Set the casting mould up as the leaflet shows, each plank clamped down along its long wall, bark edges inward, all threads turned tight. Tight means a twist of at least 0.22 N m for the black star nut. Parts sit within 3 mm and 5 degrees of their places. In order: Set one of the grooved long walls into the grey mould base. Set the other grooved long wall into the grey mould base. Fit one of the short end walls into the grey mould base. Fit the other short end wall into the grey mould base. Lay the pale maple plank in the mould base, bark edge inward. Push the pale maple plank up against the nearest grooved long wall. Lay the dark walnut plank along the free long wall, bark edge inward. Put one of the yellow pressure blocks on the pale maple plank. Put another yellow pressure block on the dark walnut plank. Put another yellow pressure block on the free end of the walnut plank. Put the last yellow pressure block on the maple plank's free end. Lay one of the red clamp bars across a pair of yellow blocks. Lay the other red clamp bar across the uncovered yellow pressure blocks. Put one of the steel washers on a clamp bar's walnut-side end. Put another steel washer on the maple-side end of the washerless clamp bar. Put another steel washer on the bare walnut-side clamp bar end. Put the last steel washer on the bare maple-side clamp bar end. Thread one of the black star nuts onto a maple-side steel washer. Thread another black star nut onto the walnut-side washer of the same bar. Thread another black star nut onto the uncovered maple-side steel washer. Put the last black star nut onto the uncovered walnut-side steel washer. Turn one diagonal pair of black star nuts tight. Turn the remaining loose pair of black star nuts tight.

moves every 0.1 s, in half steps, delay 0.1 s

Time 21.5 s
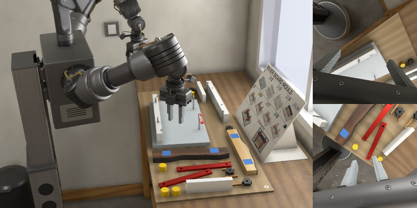C527 R514697592500600500582500443034e507610537 L479697733500600500569500572110e434599773

B498499421
B498499425
B499499429
B499499434
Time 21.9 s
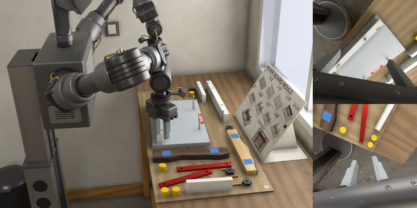C527 R500697567500600500567500426034e480610515 L498697712500600500584500555110e465599761

L499500503 B499499441
R501498502 B499499448
B499499456
B499499464
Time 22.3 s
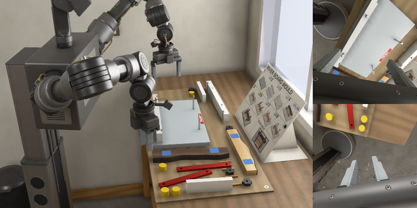C527 R487697551500600500553500415034e457610502 L509697694500600500592500540110e486599748

R499500503 B499499472
R501500502 L499500503 B499499482
L499500503 B500499491
R502500503
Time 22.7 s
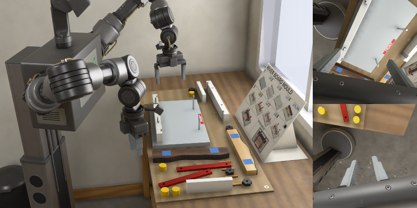C527 R480697545500600500547500412034e445610498 L513697686500600500595500533110e495599740

hold
hold
hold
hold
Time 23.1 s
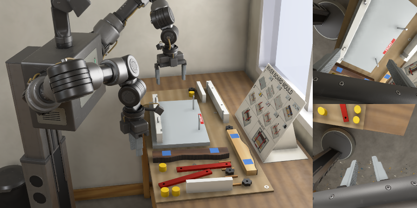C527 R480697545500600500547500412034e445610498 L513697686500600500595500533110e495599740

hold
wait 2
B500500500
L501498502
L501496506500498500500
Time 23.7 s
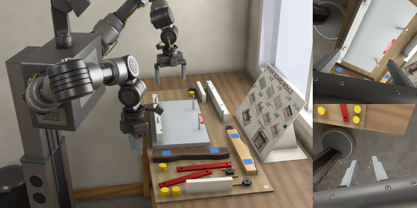C527 R480697545500600500547500412034e445610498 L513697686500600500595500533110e495599740

L505494513501496497500
L509492523500494496500
L513490530500492496500e477490520
L514486536500490496500e471488522
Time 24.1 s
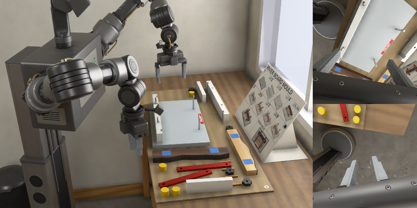C527 R480697545500600500547500412034e445610498 L514696689502600500594499535110e494599742

L515482545500488493500e467488527
L515480549500486493500e462492534
L515480556500484493500e458492539
L513480562498482492500e453496542
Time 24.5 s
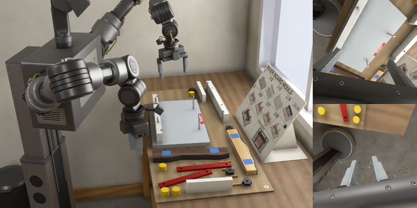C527 R480697545500600500547500412034e445610498 L517693697506600500591495542110e487597747

L512480567498480492500e447498548
L509480571496480493500e443504550
L506484573495480491500e440508552
L502486573493478492500e438514555
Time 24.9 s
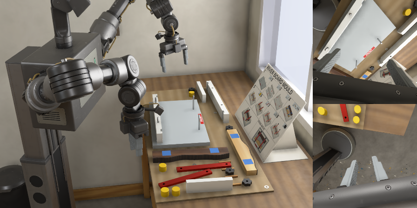C527 R480697545500600500547500412034e445610498 L519689710510599499584492553110e477597757

L497492574491478493500e436522556
L493498571490480494500e438530555
L490504569488480495500e438538555
L488510563486480496500e439546554
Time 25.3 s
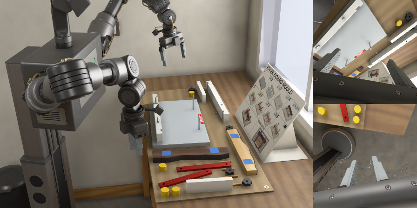C527 R480697545500600500547500412034e445610498 L519687724515599495575492565110e464602768

L486518555485482497500e444554551
L484526544483486499500e451562550
L485534534481488500500e459568545
L485542523479490501500e466576541
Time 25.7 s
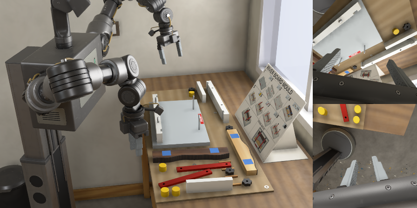C527 R480697545500600500547500412034e445610498 L516691735518597486567498574110e453612779

L490546511480494502500e478584538
L494550497480498502500e489584532
L495552484479502503500e498586524
L499552470479506503500e508586518
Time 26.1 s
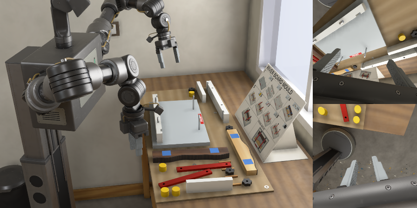C527 R480697545500600500547500412034e445610498 L514699738519594473563510577110e448628787

L503550461481510504500e522586513
L508548451483514503500e534578506
L510544443483516503500e543574498
L513538436486520504500e550566491
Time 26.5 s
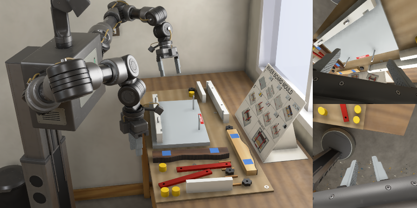C527 R480697545500600500547500412034e445610498 L515709731514590459567521571110e451645789

L514532434489522502500e559556486
L513528432494524501500e563548481
L516520433496526500500e567536476
L517514434499528498500e572518472
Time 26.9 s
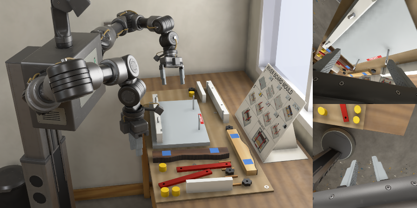C527 R480697545500600500547500412034e445610498 L517717718506587451576528558110e462657787

L517510439502528496500e572506469
L517504446505528497500e570494466
L516502453508528498500e571484463
L516498460511528496500e564474460
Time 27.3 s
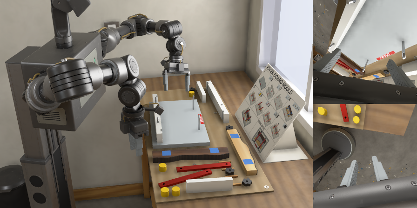C527 R480697545500600500547500412034e445610498 L521719706498587451586526543110e476659781

L516496472515524494500e558470464
L515494482518522494500e551460465
L516494491519522493500e546454464
L519492500519520493500e538450466
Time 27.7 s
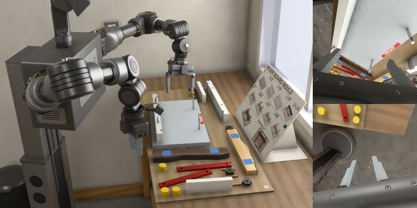C527 R480697545500600500547500412034e445610498 L524718700493591460594520529110e488653773

L518488508522518494500e535452465
L519484512522514494500e529448467
L519482517522512494500e525448467
L519480521521510492500e516446472
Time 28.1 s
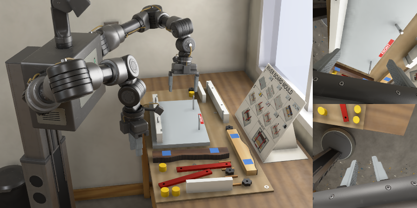C527 R480697545500600500547500412034e445610498 L527717700492596472597514520110e495643766

L518480522519510493500e513450474
L516480523518508494500e509454476
L514480524518506494500e505458481
L514480524516506495500e503462482
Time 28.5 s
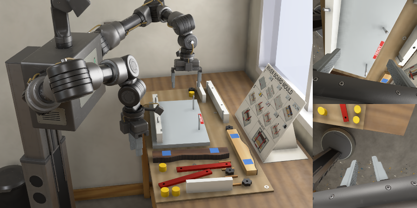C527 R480697545500600500547500412034e445610498 L531712705496599487599506514110e498633761

L512480521513504495500e501468486
L510484517511502496500e500472488
L508486514510502497500e500476488
L506490510506502499500e499480491
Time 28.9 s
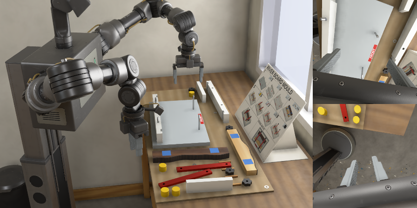C527 R480697545500600500547500412034e445610498 L534709709499600497599501512110e498627758

L502494508e500490496
L502496503502500499500
hold
hold
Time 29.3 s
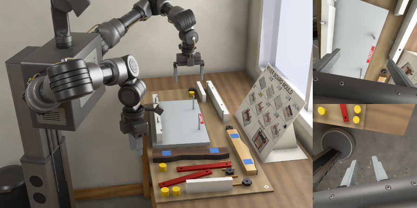C527 R480697545500600500547500412034e445610498 L535707711500600500599500511110e498624757

L519514524500500500460
L541530550500500500460
L563546579500500500460
L575554592500500500460
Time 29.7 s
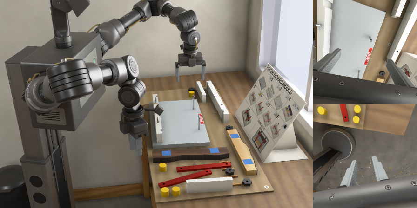C527 R480697545500600500547500412034e445610498 L538710715500600500599500511100e498626758

L581558598500500500460
L582558600502500499463e523530484
L583556597
L582554596
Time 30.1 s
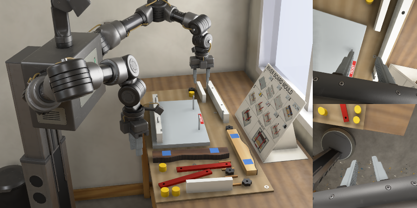C527 R480697546500600500547500412034e445610498 L551719731499600499599501511050e501633757

L568546580e536548467
L552536565e531546470
L529522537e519534482
L515508514e508518493
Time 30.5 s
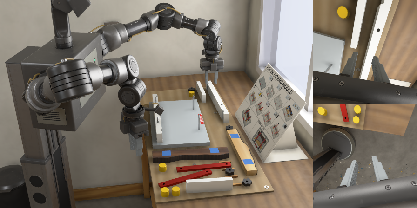C527 R480697545500600500547500412034e445610498 L566729748499600500599501511035e508641750

L504500502
hold
hold
hold
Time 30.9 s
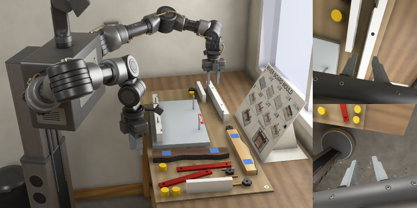C527 R480697545500600500547500412034e445610498 L569731751500600500599500511035e510644749

hold
L509518469
L518538440
L522554431
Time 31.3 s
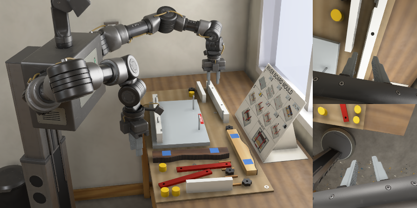C527 R480697545500600500547500412034e445610498 L569732750500600500599500511035e510644748

L519556449
L509540472
hold
L498502501499500498500
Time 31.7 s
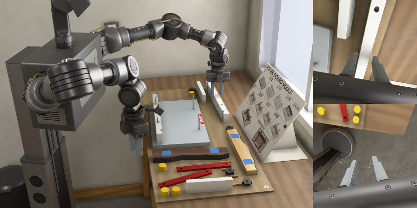C527 R480697545500600500547500412034e445610498 L573741740500600501599500511035e515651741

L498498501
hold
hold
hold
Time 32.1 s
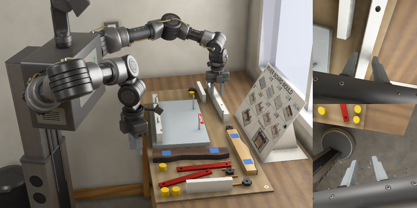C527 R480697545500600500547500412034e445610498 L572742739500600500599500511035e514651742

L500524500
L500546500
L500554500
L500542500
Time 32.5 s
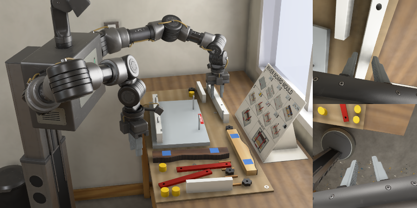C527 R480697545500600500547500412034e445610498 L572746739500600500599500511035e515653741

L500526500
hold
hold
hold
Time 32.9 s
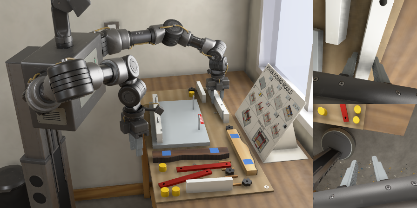C527 R480697545500600500547500412034e445610498 L573753739500600500599500511035e516657740

hold
L500500500498500501465
hold
L500500500500500500500
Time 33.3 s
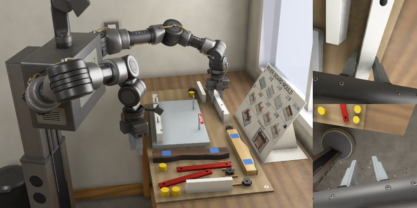C527 R480697545500600500547500412034e445610498 L573752739500600500599500511029e516657740

hold
hold
hold
L497470495
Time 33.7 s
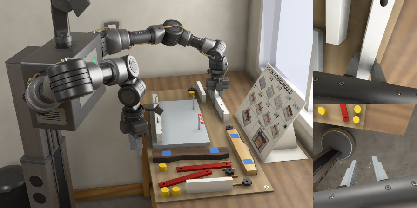C527 R480697545500600500547500412034e445610498 L573752739500600500599500511025e516657740

L492440486
L475414461500502500500
L455408436e474434539
L440416414498504501500e474440534
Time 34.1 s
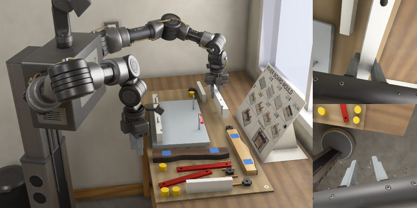C527 R480697546500600500547500412034e445610498 L570742735500600500599500510025e514651744

L434428404498506501500e479454524
L434438400498506501500e485460514
L438442402500506500500e492450498
L446450420e497454490
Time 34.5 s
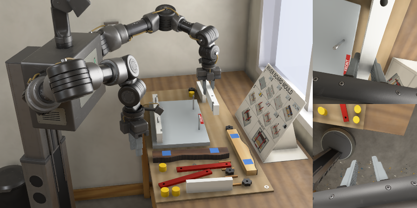C527 R480697545500600500547500412034e445610498 L558728717500600500600500507025e510641749

L457460439e500468488
L474476464498502501500e500484493
L488490484e501492495
hold
